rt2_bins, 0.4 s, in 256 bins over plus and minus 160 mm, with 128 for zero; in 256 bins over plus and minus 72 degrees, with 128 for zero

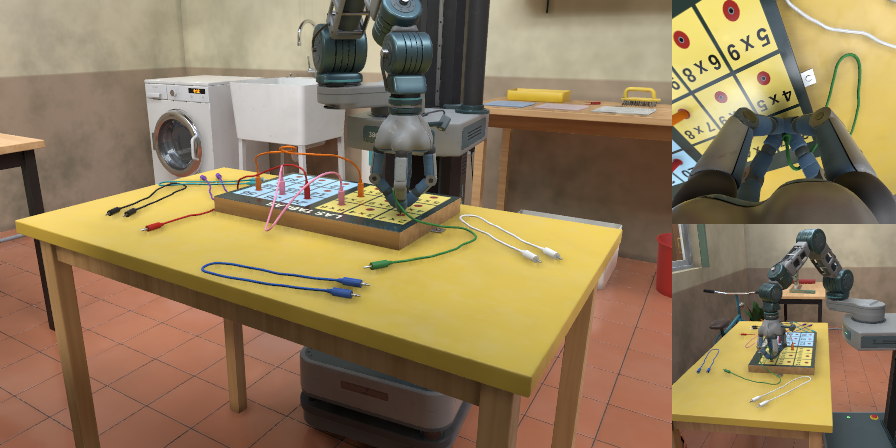R 497 184 62, 0 0 -100, 96 27 0, 8, tips 0 -9 153, 9 0 152, 0 18 156, -12 0 155. Base. Camera 1471 548 349, -85 -44 -31, -46 89 -1

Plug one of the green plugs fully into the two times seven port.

0 128 128 118 128 128 128 255 128 128 128 128 128 128 128 128 128 128 128 128 128 128 128
